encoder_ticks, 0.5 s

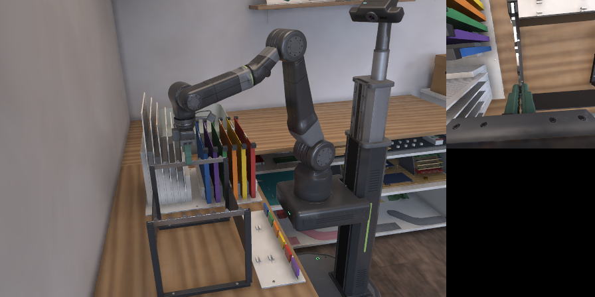R joints -17 26 76 0 78 17, 542 82 255, 0 0 -100, 0 100 0, 4. Torso joints 378. Base. Camera 592 1194 766, -14 -91 -40, -98 17 -5
1851,2341,2914,2048,2937,2245,4,378,0,0,2048

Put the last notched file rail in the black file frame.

1852,2344,2912,2048,2936,2244,18,378,0,0,2048
